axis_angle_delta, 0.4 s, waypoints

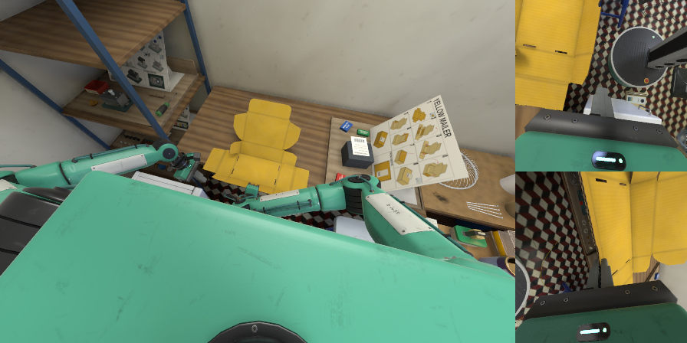R 410 108 45, 72 0 -70, 70 -2 72, 2. L 377 339 90, -1 -42 -91, -100 1 1, 0. Base. Head 15 61. Camera 117 20 777, 46 12 -88, 26 -97 0

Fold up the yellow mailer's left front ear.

right position: 0.0 0.0 0.0; rotation: 0.60 0.79 0.12 0.7; gripper: 0.0
left position: 0.4 -1.6 -5.7; rotation: 0.74 0.06 0.67 0.1; gripper: 0.0
head: 0.0 -0.1
